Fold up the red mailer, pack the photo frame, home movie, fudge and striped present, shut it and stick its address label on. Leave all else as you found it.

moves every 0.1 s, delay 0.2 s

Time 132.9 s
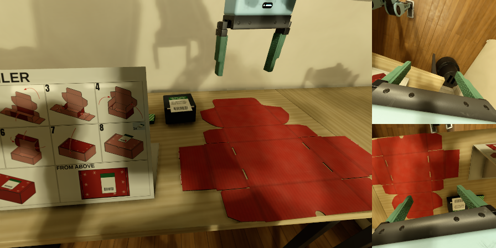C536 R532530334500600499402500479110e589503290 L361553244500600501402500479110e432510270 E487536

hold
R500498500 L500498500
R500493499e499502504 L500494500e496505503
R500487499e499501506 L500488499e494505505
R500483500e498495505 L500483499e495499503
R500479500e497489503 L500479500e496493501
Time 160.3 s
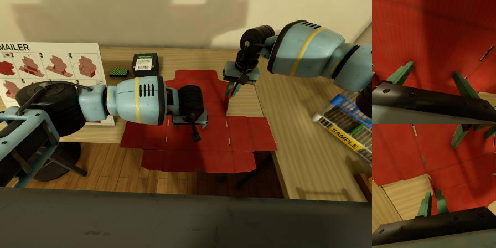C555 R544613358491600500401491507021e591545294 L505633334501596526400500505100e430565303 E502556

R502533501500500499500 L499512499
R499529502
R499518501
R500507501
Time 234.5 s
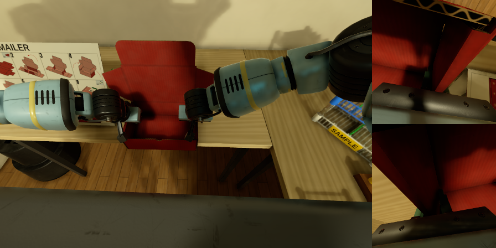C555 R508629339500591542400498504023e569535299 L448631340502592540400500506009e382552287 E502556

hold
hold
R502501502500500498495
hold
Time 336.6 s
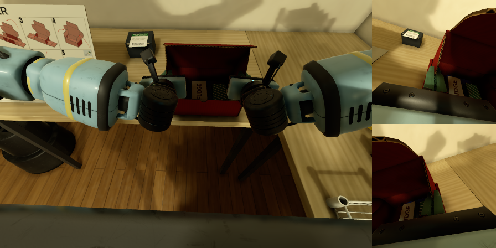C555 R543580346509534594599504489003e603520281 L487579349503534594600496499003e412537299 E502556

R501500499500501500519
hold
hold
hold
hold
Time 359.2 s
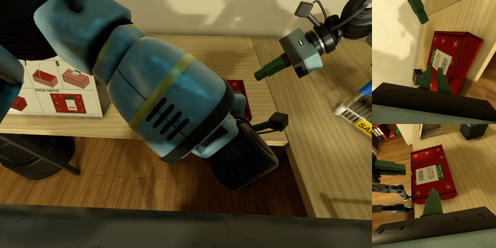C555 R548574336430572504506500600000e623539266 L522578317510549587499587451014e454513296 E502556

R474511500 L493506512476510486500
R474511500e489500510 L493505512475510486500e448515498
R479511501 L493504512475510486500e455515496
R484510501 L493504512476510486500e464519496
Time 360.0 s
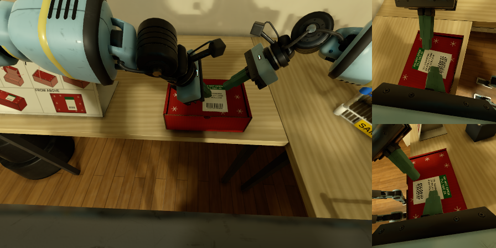C555 R529584337431572505507500600000e616542274 L517582328555580525502529404000e411526298 E502556

R497507500 L506512504488506492500
R499506500 L515519499
R501506500 L512519498499500500500
R501506500 L504515499
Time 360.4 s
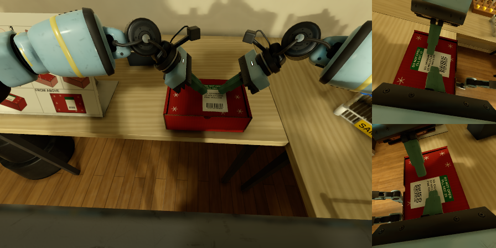C555 R526588337431572505507500600000e615544275 L516584332569572496493501400000e409541298 E502556

R500504500 L500509500
hold
hold
R500503501 L499506500
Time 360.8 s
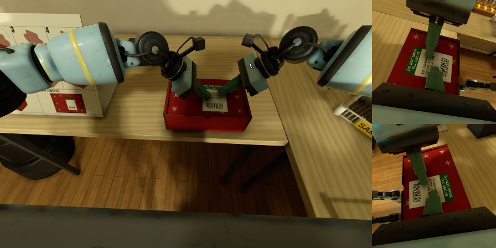C555 R527590337430572505507499600000e615545275 L519589332570571495493500400000e412544299 E502556

R500504501 L499504499
R500504506 L499504495
R501504510 L499504490
R501504513 L499504487
R501504514 L500504486
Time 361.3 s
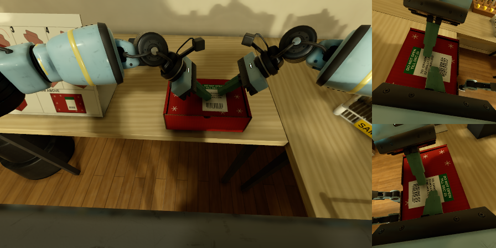C555 R526590338430571505507500600000e614545276 L519589331570571496494500400000e411544299 E502556

R501504514 L500504486
R501504514 L500504485
R501504514 L500504486
R501504514 L500504487
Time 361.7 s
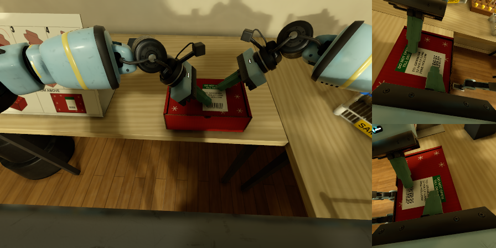C555 R527590343430571504506500600000e611546278 L519589326570571496494501400000e409543298 E502556

R500504510 L500504491
hold
hold
hold
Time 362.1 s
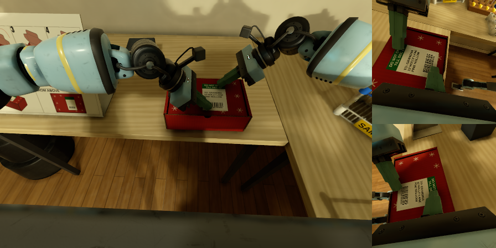C555 R527590347430571505506500600000e608546280 L518589322570571496494501400000e407542298 E502556

R507490501 L493490499
R516476499500501499540 L482477499500501501540e485484494
R526471488503501495540 L466473499504500505540
R534477475505501490540 L452479497506499510540
R541482467507502487540e535476468 L444483497508498513540
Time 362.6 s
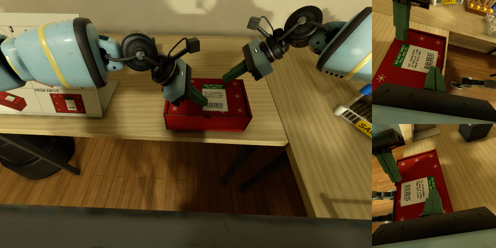C555 R530585346431572505507500600000e610543278 L515585321569572496493500400000e404539296 E502556

R544485464508502486540e537477460 L441485498509498514540
R546485462508502485528 L440485498509498514526
R547485462507502485500 L439484498509498514500
R547486462507502485500 L438485497509498514500
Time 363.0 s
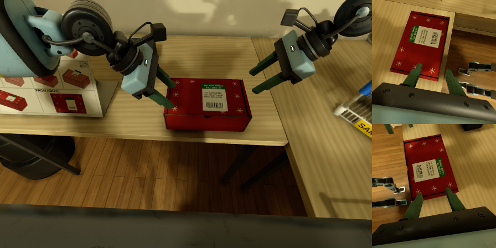C555 R547576333445582514509488599057e625534264 L492577321556583507495512401058e389529288 E502556

R543486464507501486500 L443486498509499513500e474489470
R526491478504501491500 L465491499505499509500
R509497493501500496500 L488497500
hold
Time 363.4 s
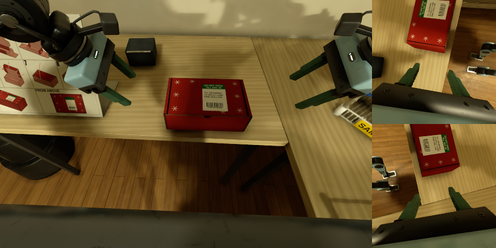C555 R568569315466590527507474596070e637530244 L464569321538590522493526404070e375523275 E502556

hold
hold
L500500499
hold
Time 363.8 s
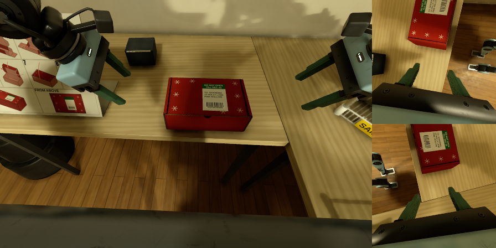C555 R569568314468591527507474596070e637530242 L463569321536591522493526404070e374522273 E502556

hold
hold
hold
hold
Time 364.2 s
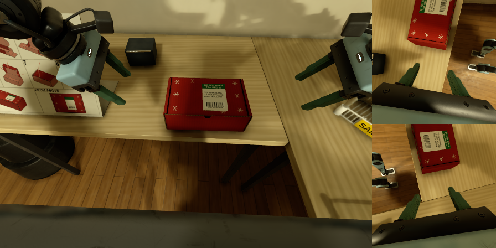C555 R569569315468591526507474596070e637530242 L463569321536591522493526404070e374522273 E502556

hold
hold
hold
hold
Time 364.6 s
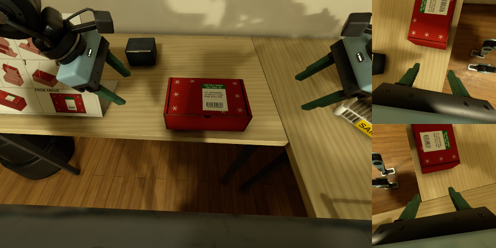C555 R569569315468591526507474596070e637530242 L463569321536591522493526404070e374522273 E502556

hold
hold
hold
hold
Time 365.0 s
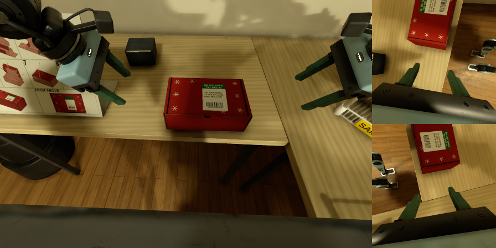C555 R569569315468591526507474596070e637530242 L463569321536591522493526404070e374522273 E502556

done
